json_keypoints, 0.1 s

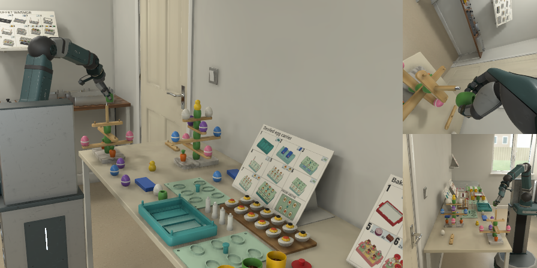R 493 -421 317, -8 -50 -86, 99 -16 0, 29, tips 15 23 125, 22 67 126, 4 67 125. Base. Camera -1611 194 745, 85 -46 -27, -47 -88 3
{"arm": {"points": [502.9, -360.6, 420.3, 469.0, -416.8, 316.9, 517.4, -424.4, 316.8], "thumb": [14.6, 23.3, 124.6], "index": [21.8, 67.3, 125.8], "middle": [3.7, 67.2, 125.3]}, "base": [0.0, 0.0, 0.000]}

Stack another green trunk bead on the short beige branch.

{"arm": {"points": [528.1, -354.2, 419.2, 503.4, -412.4, 315.8, 537.6, -416.6, 315.7], "thumb": [16.1, 38.0, 121.5], "index": [21.1, 56.7, 122.8], "middle": [3.9, 63.4, 124.2]}}
